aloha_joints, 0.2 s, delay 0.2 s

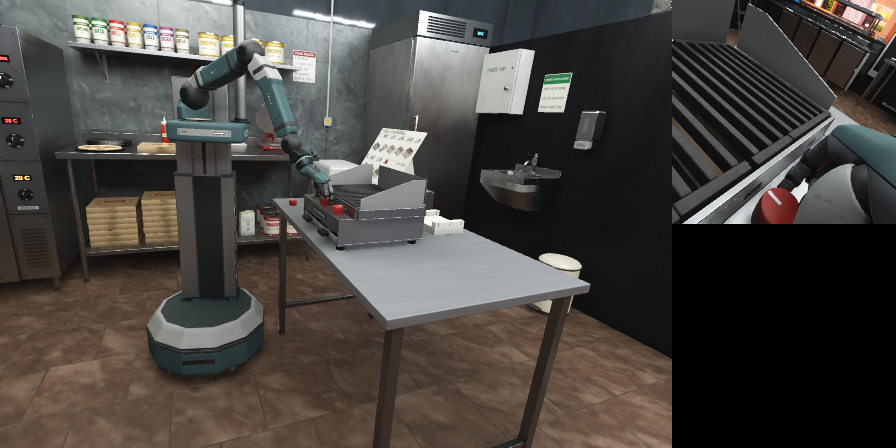R joints -51 58 96 -16 27, 438 514 911, -12 28 -95, 87 50 3, 25, tips 15 18 124, 15 74 125, 6 44 71. Torso joints 774. Base. Camera 1714 332 1205, -94 17 -29, 16 99 6
[-0.891, 1.021, 1.668, -0.283, 0.470, 0.26, 0.015, 0.018, 0.124, 0.015, 0.074, 0.125, 0.006, 0.044, 0.071, 0.774, 0.000, 0.000, 0.000]

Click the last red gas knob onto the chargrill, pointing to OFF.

[-0.892, 0.976, 1.692, -0.262, 0.470, 0.27, 0.015, 0.018, 0.124, 0.015, 0.075, 0.125, 0.006, 0.044, 0.074, 0.774, 0.000, 0.000, 0.000]
